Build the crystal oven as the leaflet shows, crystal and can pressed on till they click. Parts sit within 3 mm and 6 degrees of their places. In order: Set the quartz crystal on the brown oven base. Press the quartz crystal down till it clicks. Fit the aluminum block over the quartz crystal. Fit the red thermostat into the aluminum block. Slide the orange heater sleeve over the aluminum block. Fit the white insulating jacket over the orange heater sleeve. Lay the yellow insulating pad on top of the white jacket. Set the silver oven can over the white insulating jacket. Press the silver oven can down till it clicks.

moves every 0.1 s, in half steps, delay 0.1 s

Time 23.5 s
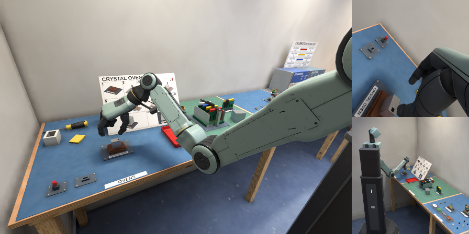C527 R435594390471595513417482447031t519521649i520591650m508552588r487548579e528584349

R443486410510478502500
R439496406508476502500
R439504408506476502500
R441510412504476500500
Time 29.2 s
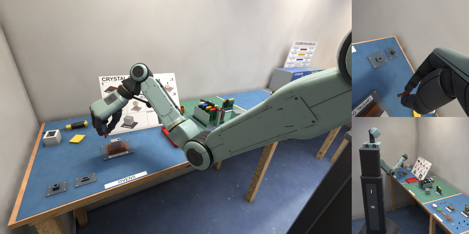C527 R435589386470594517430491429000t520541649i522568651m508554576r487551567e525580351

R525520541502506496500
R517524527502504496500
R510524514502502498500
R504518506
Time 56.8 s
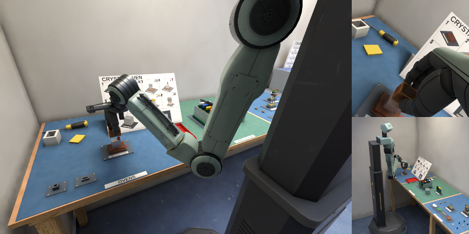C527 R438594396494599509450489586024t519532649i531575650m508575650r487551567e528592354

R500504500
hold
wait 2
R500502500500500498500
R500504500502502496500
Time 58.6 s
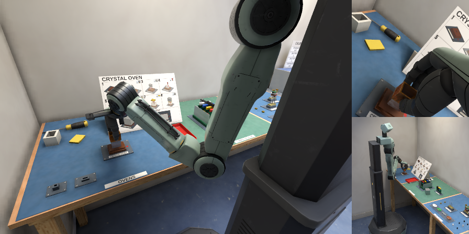C527 R438600396496599510451489586024t519532649i531575650m508575650r487551567e531592353

R500510500
R500510500
R500510500
R500510500
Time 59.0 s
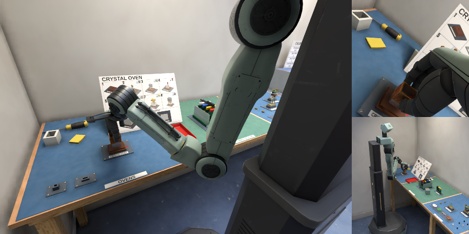C527 R438602396496599510451489586024t519532649i531575650m508575650r487551567e532592353

R502510500
R502510500
R500510500
R500510500500502500500
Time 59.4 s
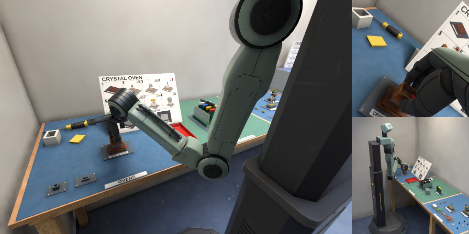C527 R438604396496599510451489586024t519532649i531575650m508575650r487551567e534593353

R500510500
R500508498
R500508500
R500510500
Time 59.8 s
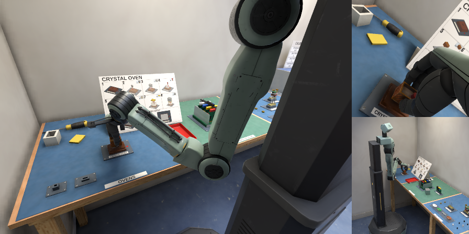C527 R438606396496599510451489587024t519532649i531575650m508575650r487551567e534593352

hold
R500502500
hold
hold
Rt501507499i500497500m500496499
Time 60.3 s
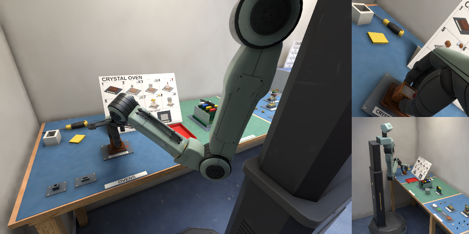C527 R438608396496599510451489587024t519532649i531575650m508575650r487551567e535593352

R500502500t500501500i500499500m500499500
Rt500499500i500501500m500501500
hold
Rt500499500i500501500m500501500
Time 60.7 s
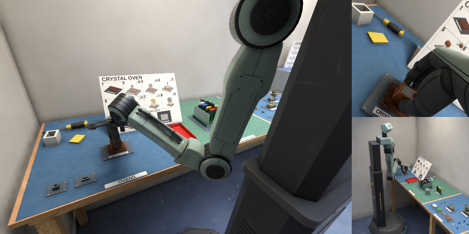C527 R438608396496599510451489587027t519530649i531576650m508576651r487551567e535593352

R500498500i500501500m500501500
R500478500t500496500i500504500m500504500
R500458500t500493500i500509500m500510500r500498505
R494448502500496502500t500491500i500511500m500512499r500499506
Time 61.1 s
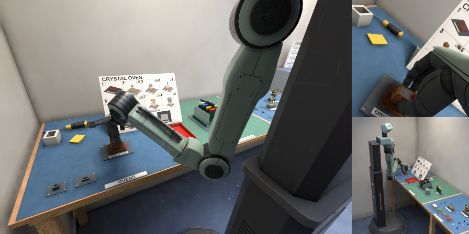C527 R438605396496599510451489587033t519527649i531579650m508579651r487551568e534593353

R484446504502490504500t500491500i500512500m500512499r500499506
R462452505504478510500t500490500i500511500m500511500r500499507
R444460508506466516500t500490500i500511500m500511500
R434468512507460518500t500489500i500511500m500511500r500499504
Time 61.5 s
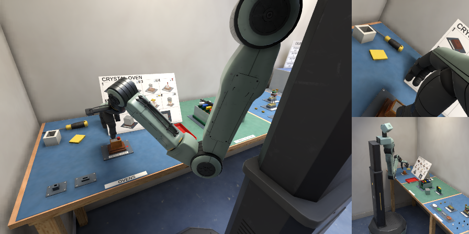C527 R432594396489599511442484580060t519515649i531594650m508595650r487549577e529592354

R428476512509458518500t500490500i500510500m500510500
R424484512510458516500t500494500
R422488514512458512500t500498500
R420490514514456510500t500501500
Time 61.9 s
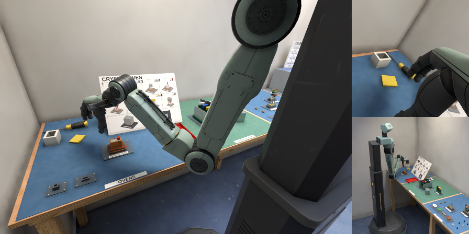C527 R415589399474596512422472556082t519505649i531606650m508606650r487548579e525591357

R418494514514456508500
R418498514512456504500
R416500513512456502500
R416502513512456500500
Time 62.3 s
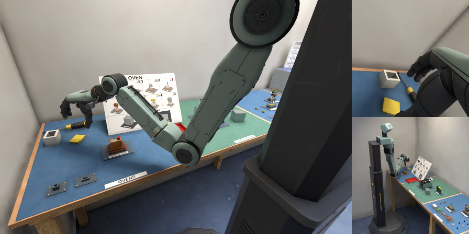C527 R397587402467594511409465524081t519506649i531606650m508606650r487548579e514588363

R416506513510456500500
R418510514508458500500
R422512514506460500500
R432514514504462500500
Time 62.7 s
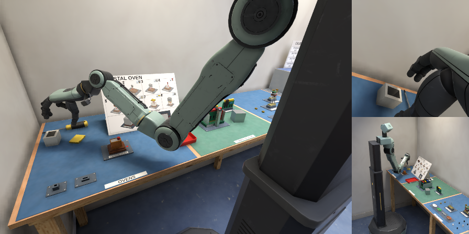C527 R378589405465593507407466491081t519506649i531606650m508606650r487548579e499581372

R440518512502466500500
R450522509502474502500
R462524507502480502500
R474526505500486500500
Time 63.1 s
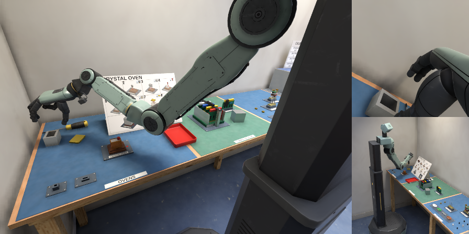C527 R366593407464593501411466469081t519506649i531606650m508606650r487548579e486571381

R484526504500490500500
R492520502
R498512500
hold
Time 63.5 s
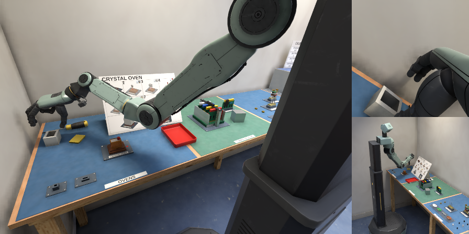C527 R362598407464593499413466463081t519506649i531606650m508606650r487548579e482567384

hold
hold
hold
R504518490500498500500t501501500i500497500m500497500
R511536482t501503500i500496500m500495500
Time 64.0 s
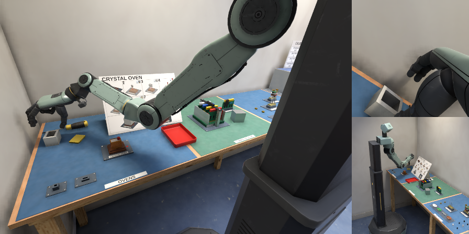C527 R362598407464593499413466463081t519506649i531606650m508606650r487548579e482567384

R508546486i500496500m500495500
R502548496t500503500i500496500m500495500
R500542500t500503500i500495500m500495500
R502532500t500503500i500495500m500495500
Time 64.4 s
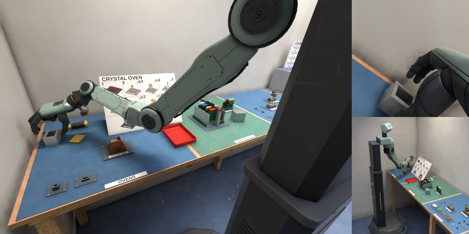C527 R364607405464593499414466462073t520509649i531601650m508601650r487548579e484569382

R502520500t500503500i500495500m500495500
R502512500500498500500t500504500i500495500m500494500
R500504500i500495500m500494500
Rt500504500i500495500m500494500
